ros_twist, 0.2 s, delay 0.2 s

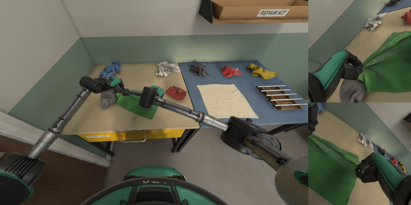R 500 6 844, 15 -3 -99, 96 -24 15, 0, tips 14 41 124, 22 53 126, 4 53 125, -12 53 122, -28 56 109. L 564 203 842, 16 -5 -99, -95 24 -17, 0, tips 16 -47 121, 21 -60 126, 4 -52 124, -12 -50 122, -28 -52 109. Base. Head 0 46. Camera 128 0 1301, 61 0 -79, 0 -100 0

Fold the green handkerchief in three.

right_twist: {linear: {x: -0.005, y: 0.013, z: -0.012}, angular: {x: 0.02, y: 0.07, z: -0.03}}
right_gripper: {position: 0.015}
right_thumb: {thumb_x: 0.000, thumb_y: -0.013, thumb_z: -0.001}
right_index: {index_x: -0.003, index_y: 0.010, index_z: -0.005}
right_middle: {middle_x: 0.000, middle_y: 0.015, middle_z: -0.002}
right_ring: {ring_x: 0.000, ring_y: 0.014, ring_z: 0.000}
right_little: {little_x: 0.000, little_y: 0.016, little_z: 0.000}
left_twist: {linear: {x: 0.000, y: 0.000, z: 0.000}, angular: {x: 0.00, y: 0.00, z: 0.00}}
left_gripper: {position: 0.000}
left_thumb: {thumb_x: 0.000, thumb_y: 0.000, thumb_z: 0.000}
left_index: {index_x: 0.000, index_y: 0.000, index_z: 0.000}
left_middle: {middle_x: 0.000, middle_y: 0.000, middle_z: 0.000}
left_ring: {ring_x: 0.000, ring_y: 0.000, ring_z: 0.000}
left_little: {little_x: 0.000, little_y: 0.000, little_z: 0.000}
cmd_vel: {linear: {x: 0.000, y: 0.000}, angular: {z: 0.00}}
head: {pan: 0.00, tilt: 0.00}
